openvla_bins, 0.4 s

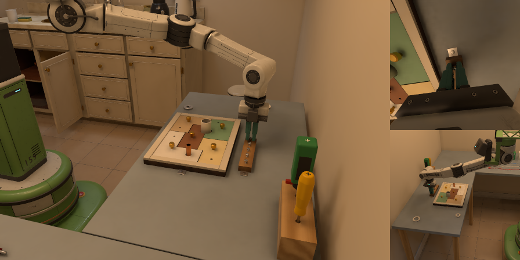R 195 21 1043, 0 87 49, 97 13 -23, 10. Base. Camera 560, 0 -88 -48

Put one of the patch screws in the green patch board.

128 123 125 128 128 128 0 128 128 128
